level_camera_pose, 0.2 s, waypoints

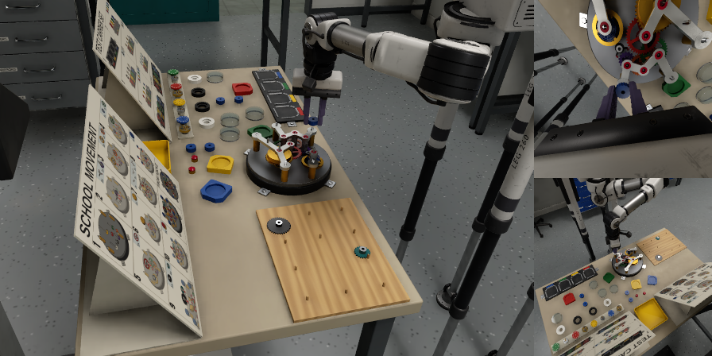R 137 597 1022, 1 100 1, -100 1 9, 22. Base. Camera 702, 3 61 79, 100 -4 0
R534649505501600501400501509022 B500500500

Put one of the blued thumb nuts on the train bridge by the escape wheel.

R534651505501600501400501509000
